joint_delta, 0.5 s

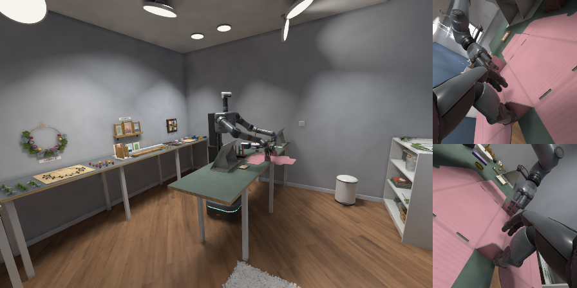R joints 55 35 -78 84 88 -28 -42, 562 47 59, 16 14 -98, 6 99 15, 60, tips 17 8 124, 27 85 125, 6 85 124, -13 40 67. L joints 27 48 -32 79 100 -65 -95, 569 238 56, 24 -16 -96, 12 98 -13, 61, tips 17 -7 124, 27 -85 125, 6 -85 125, -13 -40 67. Torso joints 758. Base. Camera 1069 -1987 649, -50 84 -20, 87 50 -4

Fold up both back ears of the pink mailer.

R502498494501482505522499t500500499i500498500m500498500r500500500 L499500498506495505506497t500498500i500503500m500503500r500500499 B500500500
